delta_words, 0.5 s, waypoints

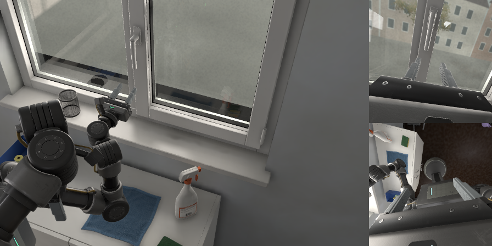R -239 688 505, 0 100 0, 7 0 -100, 110. L -182 868 1096, 37 -22 90, 93 1 -38, 48. Camera 2242, 2 68 73, 100 -3 0

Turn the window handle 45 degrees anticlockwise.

R right 0 L left 11 up 18 away 14 tipaway 1 ccw 1 tipright 1
